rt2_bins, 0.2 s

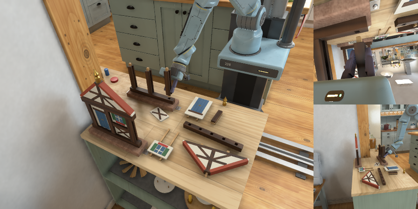R 557 -190 99, 73 1 -68, 0 100 0, 21. Base. Camera 1226 211 716, -60 -44 -67, -52 85 -9

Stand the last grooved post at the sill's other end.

0 128 128 127 126 128 128 255 128 128 128
